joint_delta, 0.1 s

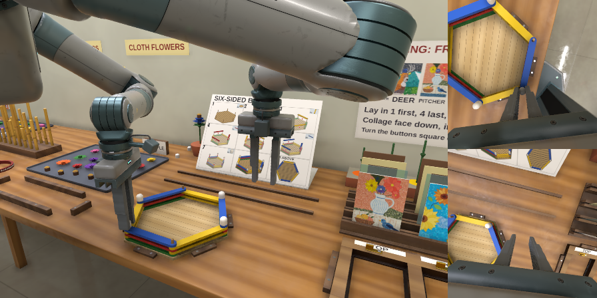R joints 69 40 -88 106 71 -83 37, 561 -199 121, 0 0 -100, 49 -87 0, 36. L joints 56 3 -109 124 51 -94 80, 245 -60 54, 0 0 -100, -72 -69 0, 17. Torso joints 805. Base. Camera 50 -682 440, 59 74 -32, 78 -62 -1

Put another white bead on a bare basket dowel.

L500500501499502500499510 B500500500
